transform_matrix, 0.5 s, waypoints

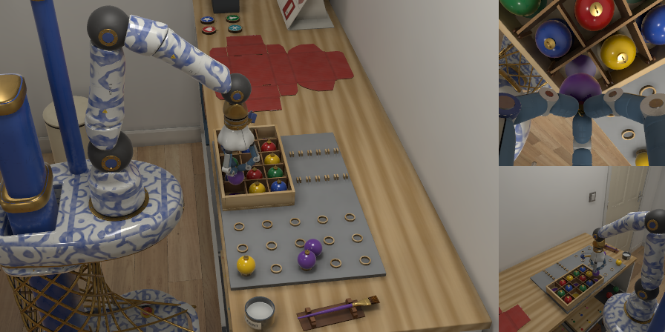R 375 -8 120, -1 0 -100, 44 -90 0, 6, tips 0 -12 133, 9 5 133, -9 5 133. Base. Camera 254 -1313 1191, 9 77 -63, 99 -12 0
matrix: 0.898 0.439 -0.014 0.375 0.439 -0.898 -0.005 -0.008 -0.014 -0.002 -1.000 0.120; gripper: 0.006; thumb: 0.000 -0.012 0.133; index: 0.009 0.005 0.133; middle: -0.009 0.005 0.133
base: 0.000 0.000 0.000

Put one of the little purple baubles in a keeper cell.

matrix: 0.898 0.439 -0.002 0.373 0.439 -0.898 -0.006 -0.009 -0.004 0.005 -1.000 0.079; gripper: 0.000; thumb: 0.000 -0.006 0.129; index: 0.003 0.001 0.128; middle: -0.002 0.000 0.127
